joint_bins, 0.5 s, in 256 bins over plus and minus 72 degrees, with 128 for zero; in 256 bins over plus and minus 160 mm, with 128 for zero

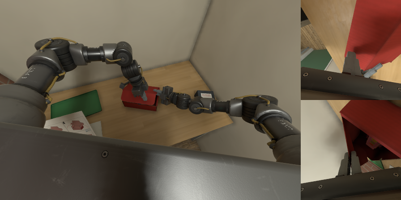R joints 55 24 -108 88 16 -11 4, 546 33 928, 47 80 -38, -62 -1 -79, 5. L joints 76 25 -93 100 -69 1 73, 451 87 982, -17 -31 -94, 98 -3 -17, 0. Torso joints 886. Base. Head 8 60. Camera 116 8 1564, 49 7 -87, 14 -99 0

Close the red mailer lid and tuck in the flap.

128 128 128 128 127 129 130 0 120 131 122 139 144 89 120 0 128 128 128 128 128 128
